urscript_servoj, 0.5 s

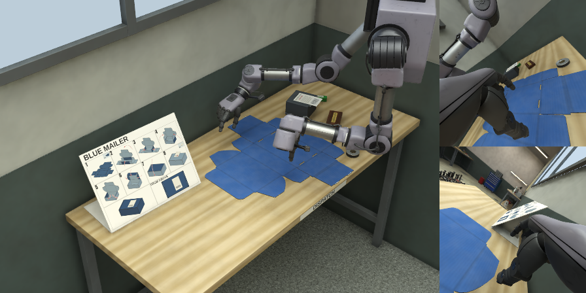R joints 31 -8 55 46 -60 -73, 615 -31 131, 17 29 -94, 46 82 34, 54, tips 15 -1 124, 25 94 126, 5 43 75, -11 40 66, -27 38 60. L joints -8 -8 107 49 -96 -84, 324 53 130, 0 -34 -94, 0 94 -34, 54, tips 15 1 124, 25 -93 126, 5 -43 75, -11 -40 67, -27 -37 60. Torso joints 651. Base. Camera 107 1908 1451, 22 -79 -58, -97 -26 -1
servoj([0.5406, -0.1466, 0.9659, 0.8017, -1.0429, -1.2692]) # right
rq_move(111) # right
set_thumb([0.015, -0.001, 0.124]) # right
set_index([0.025, 0.094, 0.126]) # right
set_middle([0.005, 0.043, 0.075]) # right
set_ring([-0.011, 0.040, 0.066]) # right
set_little([-0.027, 0.038, 0.060]) # right
servoj([-0.1440, -0.1405, 1.8711, 0.8636, -1.6831, -1.4625]) # left
rq_move(110) # left
set_thumb([0.015, 0.001, 0.124]) # left
set_index([0.025, -0.093, 0.126]) # left
set_middle([0.005, -0.043, 0.075]) # left
set_ring([-0.011, -0.040, 0.067]) # left
set_little([-0.027, -0.037, 0.060]) # left
set_torso([0.651])
set_base([0.000, 0.000, 0.0000])

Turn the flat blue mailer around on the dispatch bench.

servoj([0.5346, -0.1482, 0.9847, 0.7951, -1.0520, -1.2580]) # right
set_thumb([0.015, 0.000, 0.124]) # right
set_index([0.024, 0.093, 0.125]) # right
set_little([-0.027, 0.037, 0.059]) # right
servoj([-0.1455, -0.1427, 1.8830, 0.8621, -1.6910, -1.4549]) # left
rq_move(112) # left
set_thumb([0.015, 0.000, 0.124]) # left
set_index([0.025, -0.094, 0.125]) # left
set_ring([-0.011, -0.041, 0.066]) # left
set_torso([0.631])
set_base([0.000, 0.000, -0.0010])
